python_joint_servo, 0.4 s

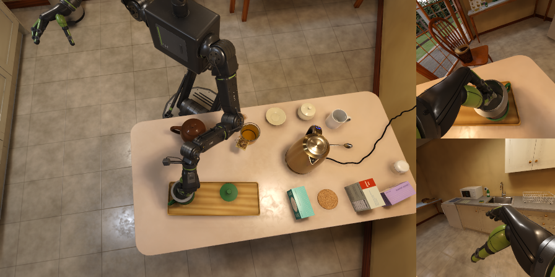R joints 14 118 21 133 72 -54 118, 436 -270 540, 65 41 -63, 71 -64 31, 96, tips 15 -12 123, 21 106 124, 4 106 125, -13 107 122, -28 104 102. L joints 24 32 -6 100 10 -84 66, 561 385 140, 29 -19 -94, -59 -80 -2, 0, tips 16 -39 124, 24 -46 124, 6 -51 126, -10 -43 56, -22 -42 51. Torso joints 420. Base. Camera 651 603 1335, -28 -21 -94, -59 81 -1
right.servo_j([0.245, 2.063, 0.370, 2.319, 1.249, -0.948, 2.064])
right.gripper.move(0.096)
right.move_thumb(0.015, -0.012, 0.123)
right.move_index(0.021, 0.106, 0.124)
right.move_middle(0.004, 0.106, 0.125)
right.move_ring(-0.013, 0.107, 0.122)
right.move_little(-0.028, 0.104, 0.102)
left.servo_j([0.419, 0.564, -0.101, 1.737, 0.182, -1.470, 1.150])
left.gripper.move(0.000)
left.move_thumb(0.016, -0.039, 0.124)
left.move_index(0.024, -0.046, 0.124)
left.move_middle(0.006, -0.051, 0.126)
left.move_ring(-0.010, -0.043, 0.056)
left.move_little(-0.022, -0.042, 0.051)
torso.move(0.420)
base.move(0.000, 0.000, 0.000)

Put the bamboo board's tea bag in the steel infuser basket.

left.servo_j([0.440, 0.577, -0.088, 1.765, 0.202, -1.517, 1.138])
left.gripper.move(0.035)
left.move_thumb(0.015, -0.018, 0.124)
left.move_index(0.025, -0.072, 0.126)
left.move_middle(0.006, -0.072, 0.125)
left.move_ring(-0.010, -0.041, 0.063)
left.move_little(-0.022, -0.041, 0.057)
